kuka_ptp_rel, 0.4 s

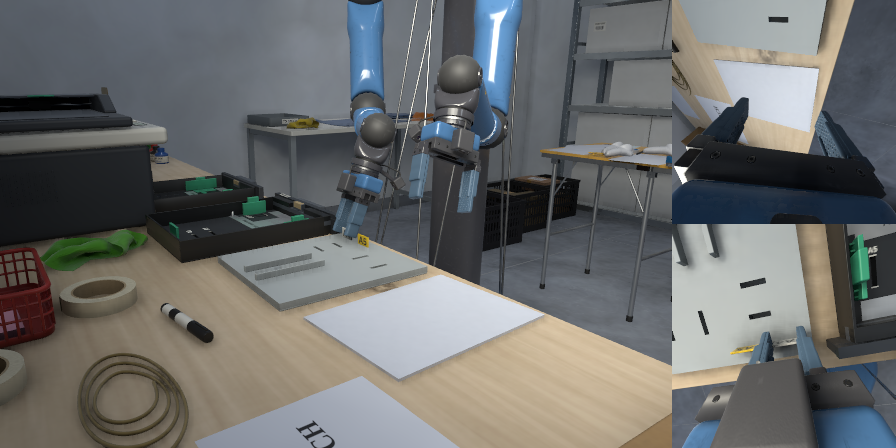R joints -48 19 74 -19 -81 60, 478 123 35, 37 -6 -93, -18 -98 -1, 35. L joints 22 4 113 0 -92 50, 506 390 150, 40 17 -90, -88 34 -33, 94. Torso joints 681. Base. Camera 1230 915 349, -65 -71 -27, -74 68 -1

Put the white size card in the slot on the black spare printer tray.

R: PTP_REL {A1 0.01, A2 0.06, A3 -0.16, A4 0.01, A5 0.09, A6 0.01}
R: GRIP(25.0)
